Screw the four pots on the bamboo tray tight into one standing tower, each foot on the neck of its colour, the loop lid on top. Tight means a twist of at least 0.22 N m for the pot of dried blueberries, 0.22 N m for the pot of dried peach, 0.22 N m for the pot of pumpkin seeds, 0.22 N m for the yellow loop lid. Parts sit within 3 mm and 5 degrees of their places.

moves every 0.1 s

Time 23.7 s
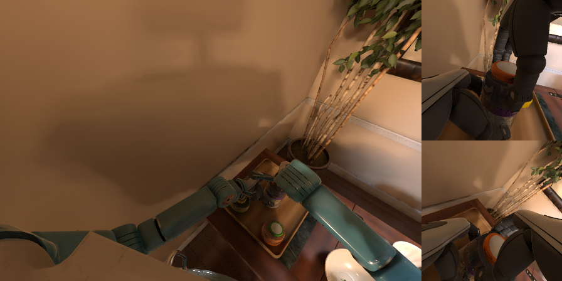C546 R558628324500600500554500584061t511509624i522583626m505585626e593599251 L557644324574562474467500405061t514490624i521414625m504414625e451613274

hold
Rt505516499i499492499m500495499
Rt499502500i500499500m500499500
R502500501500500500500t499499500i500501500m500501500
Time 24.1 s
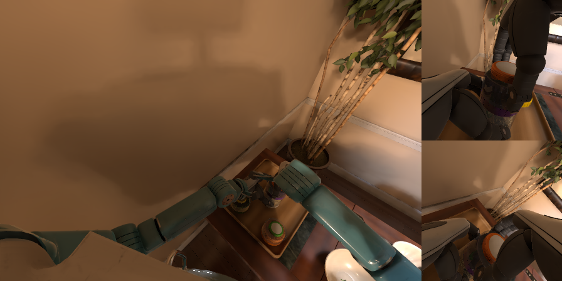C546 R558629324500600500554500584062t511508624i522584625m505585625e593599251 L557644324574562474467500405061t514490624i521414625m504414625e451613274

Rt499499500i500502500m500502500 Lt504473496i499520498m500512498
R501498500t500499500i500503500m500503500 L500500500
R500496500499499499500t500499500i500503500m500504500
R500495500499493500500t502493500i499508500m500508500
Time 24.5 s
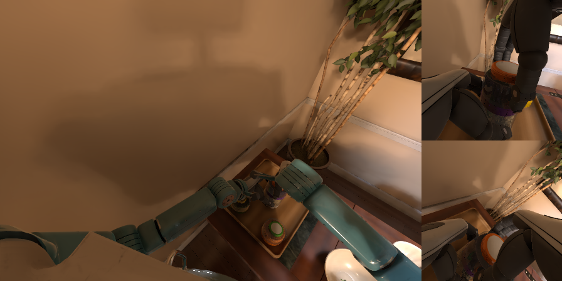C546 R558628324500600500554500584068t511505624i523586626m505588626e594598251 L557644324575562475468500405061t516490624i521415625m504415625e451613274

R500494500500483500500t504489500i499510500m499510500
R500488500500470500500t504492500m499507500
R500480500500458500500t502497500
R500476499500452500500t501501500e539470493 Lt501473496i499519498m500511499
